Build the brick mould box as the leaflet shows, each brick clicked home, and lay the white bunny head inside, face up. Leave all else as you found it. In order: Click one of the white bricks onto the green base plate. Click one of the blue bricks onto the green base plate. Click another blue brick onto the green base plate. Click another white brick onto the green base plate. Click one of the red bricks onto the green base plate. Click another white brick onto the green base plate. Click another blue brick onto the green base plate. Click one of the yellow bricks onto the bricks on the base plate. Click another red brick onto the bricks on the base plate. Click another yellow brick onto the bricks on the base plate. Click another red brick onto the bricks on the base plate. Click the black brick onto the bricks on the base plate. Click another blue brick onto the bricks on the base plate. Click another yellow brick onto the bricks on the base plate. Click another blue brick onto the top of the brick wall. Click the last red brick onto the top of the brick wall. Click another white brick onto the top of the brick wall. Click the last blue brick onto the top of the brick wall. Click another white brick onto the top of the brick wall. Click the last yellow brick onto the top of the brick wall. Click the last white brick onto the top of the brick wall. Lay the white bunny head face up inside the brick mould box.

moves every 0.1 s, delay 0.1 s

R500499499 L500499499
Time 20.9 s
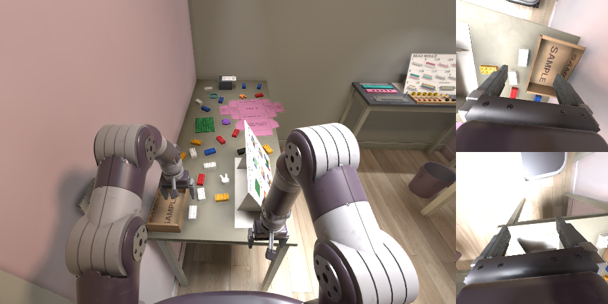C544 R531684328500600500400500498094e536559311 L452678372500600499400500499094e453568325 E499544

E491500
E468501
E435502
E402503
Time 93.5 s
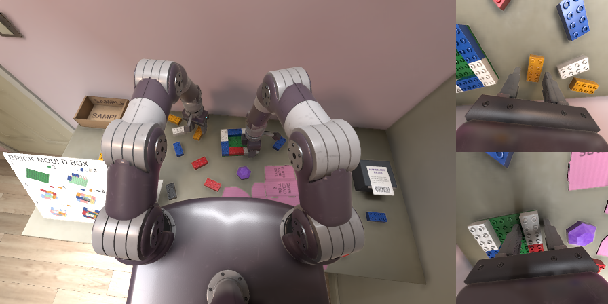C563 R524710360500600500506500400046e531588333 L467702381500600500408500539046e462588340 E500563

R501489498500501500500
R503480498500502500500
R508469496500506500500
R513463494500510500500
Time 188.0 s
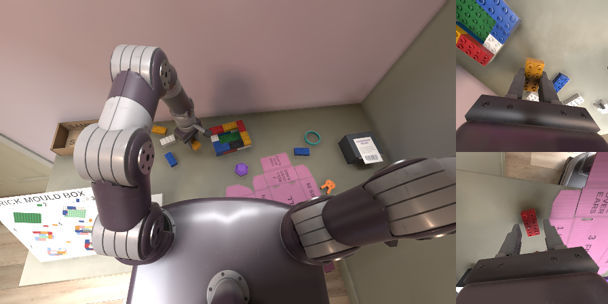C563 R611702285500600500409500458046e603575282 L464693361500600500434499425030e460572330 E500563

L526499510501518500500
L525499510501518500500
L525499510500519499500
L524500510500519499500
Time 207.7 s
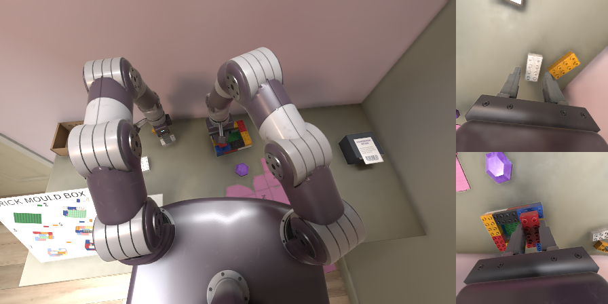C563 R491689362501600500405501470030e511575328 L432701372500600500458500591046e440584336 E500563

R498503499500500501500
R501502499
hold
hold
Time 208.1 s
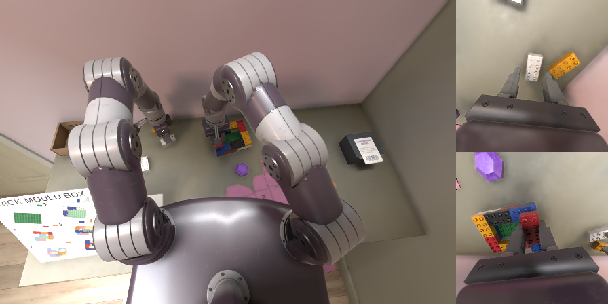C563 R489691363500600500404500470030e510577328 L432701372500600500458500591046e440584336 E500563

hold
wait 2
R502499499 L503499500
hold
R502499499
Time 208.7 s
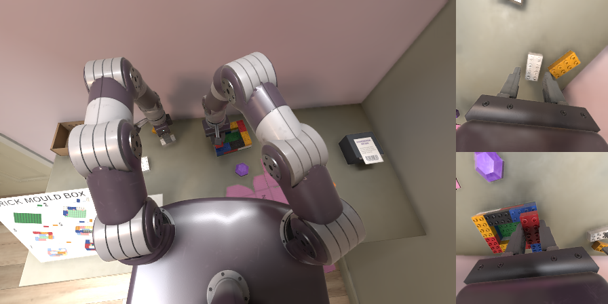C563 R489691363500600500404500470030e510577328 L433701372500600500458500591046e440584336 E500563

hold
hold
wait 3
R501503498 L500502499
R501506496 L499506499500499500500
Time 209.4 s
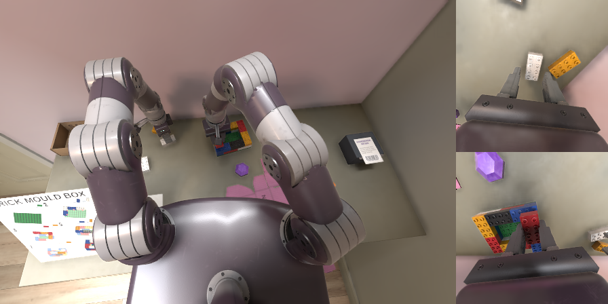C563 R489691363500600500404500470030e510577328 L433701372500600500458500591046e440584336 E500563

R501508497 L499510500500498500500
R501509498 L499513500500498500500
R501509500 L500514500
R501508501 L501513500
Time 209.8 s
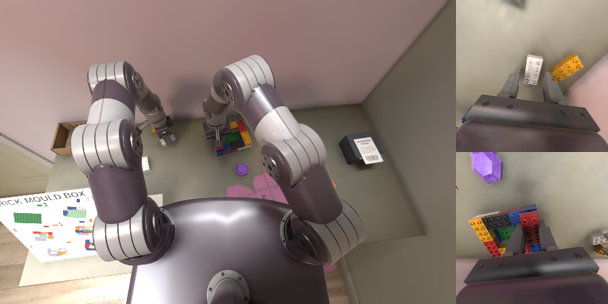C563 R489695362500600500404500470030e509580329 L432707373500600500456500590046e439590337 E500563

R501505500 L501510499
R500502499 L501506498
R500502499 L501501499
R501502499 L501499499500499501460
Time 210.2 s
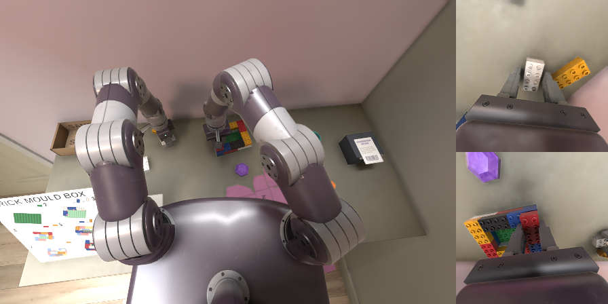C563 R489698362500600500404500471030e509582330 L432711372500600500456500590046e439592338 E500563

R501504499 L501499499500499501460
R501507499 L501499500500500500460
R501511499
R501515499
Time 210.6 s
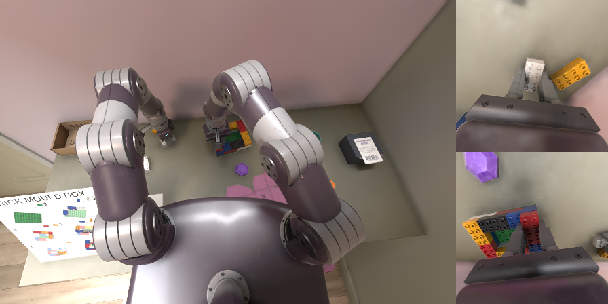C563 R489698363500600501404500470030e508583331 L432711373500600500455500589030e439593339 E500563

R501515499502500501500
R501513499503500501500
R501513499499500499500
R501512499496500498500
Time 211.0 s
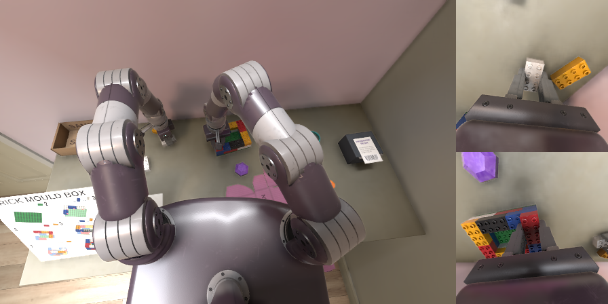C563 R488699363499600501404500471031e508583331 L432711374500600500455500589030e439593340 E500563

R501507499497500499500 L500499500
R501502499499500500500
R501501499
hold
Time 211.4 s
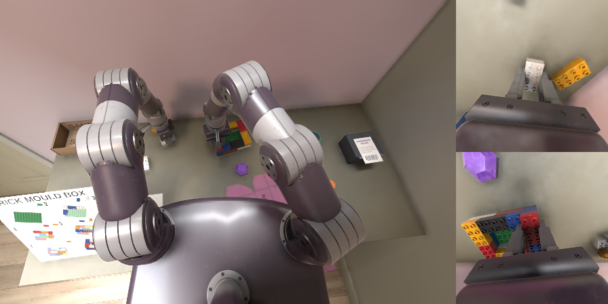C563 R489699363500600500404500471030e509583331 L432711373500600500455500589030e439593339 E500563

hold
hold
hold
R501500498500500500516
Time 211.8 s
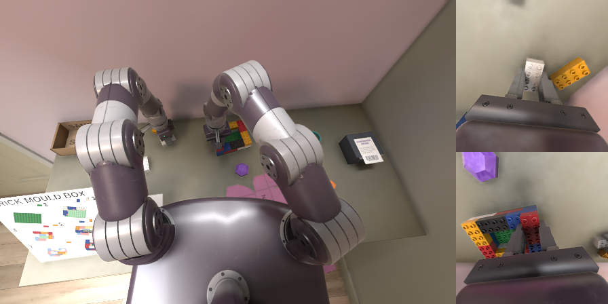C563 R489699363500600500404500471030e509583330 L432711373500600500455500589030e439592338 E500563

hold
hold
hold
R501496499 L501494499
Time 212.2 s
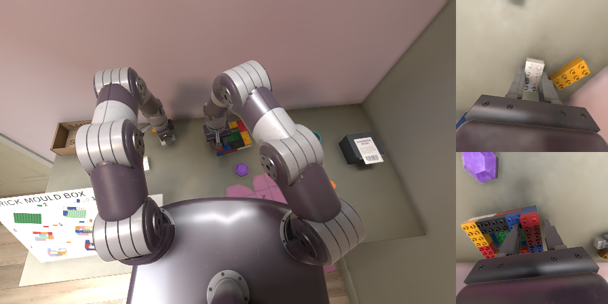C563 R489699362500600500404500471046e509583330 L432711373500600500455500589030e439592338 E500563

R501491499 L501486499
R503485499500499500500 L503475499
R507482499500498500500 L507465500
R516485498500495500500 L517460502500501500500
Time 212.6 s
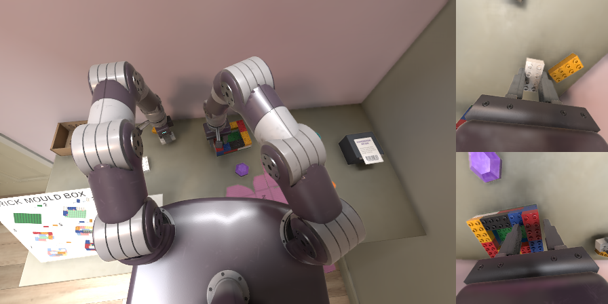C563 R490695362500600500405500470046e510580329 L433703372500600500455500589030e440587337 E500563

R529492498500490500500 L532462505500503500500
R541496498500485500500 L544471508499504500500
R549499497500482500500 L552484509499504500500
R552500497500481500500 L555494510500504499500
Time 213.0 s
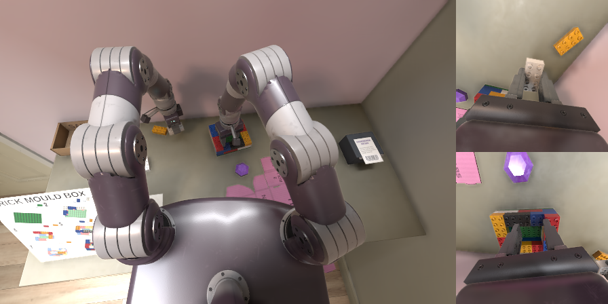C563 R503692362499600500411500453046e517574330 L447689376499600500459500591030e449576334 E500563

R553499497500481499500 L556498510500505499500
R553499497500481499500 L556500510500505499500
R552500496500481499500 L556500510500504499500
R552500496500481499500 L554500510500504499500
